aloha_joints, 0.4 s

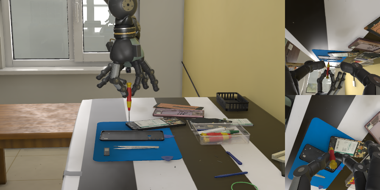R joints 86 -3 -110 110 -72 -15 166, 335 68 805, 6 3 -100, 82 57 7, 6, tips 0 -13 144, 23 78 145, 0 10 146, -23 78 145. L joints 76 80 -119 112 -29 24 -63, 348 263 786, 0 -71 -70, 100 0 0, 29, tips 0 25 129, 23 -102 129, 0 -22 131, -23 -103 129. Torso joints 726. Base. Camera 307 -1061 1051, 6 97 -22, 100 -6 0
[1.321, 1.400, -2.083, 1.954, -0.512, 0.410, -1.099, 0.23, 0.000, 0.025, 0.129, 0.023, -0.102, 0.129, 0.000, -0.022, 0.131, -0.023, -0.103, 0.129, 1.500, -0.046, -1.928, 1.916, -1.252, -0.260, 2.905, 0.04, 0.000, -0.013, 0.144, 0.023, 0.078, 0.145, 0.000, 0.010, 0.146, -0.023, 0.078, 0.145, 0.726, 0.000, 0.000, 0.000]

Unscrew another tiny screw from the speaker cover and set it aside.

[1.321, 1.399, -2.084, 1.953, -0.512, 0.411, -1.100, 0.23, 0.000, 0.025, 0.129, 0.023, -0.102, 0.129, 0.000, -0.022, 0.130, -0.023, -0.102, 0.130, 1.486, -0.041, -1.942, 1.902, -1.239, -0.272, 2.886, 0.00, 0.000, 0.006, 0.135, 0.023, 0.078, 0.145, 0.000, -0.019, 0.130, -0.023, 0.078, 0.145, 0.726, 0.000, 0.000, 0.000]
